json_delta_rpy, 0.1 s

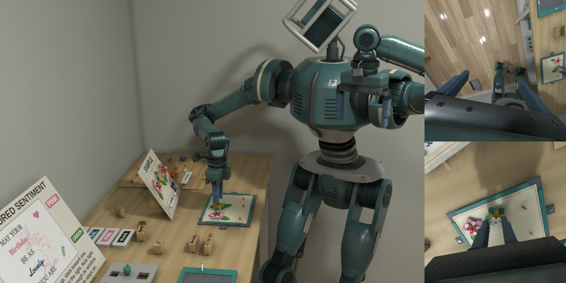R 325 -258 47, 0 -2 -100, -93 -37 1, 26. L 319 239 408, 0 0 -100, 0 -100 0, 110. Base. Camera 1506 762 790, -71 -62 -33, -65 76 -4

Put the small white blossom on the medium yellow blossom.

{"right": {"position": {"x": -0.3, "y": -1.2, "z": -3.2}, "grip": 0.20}}
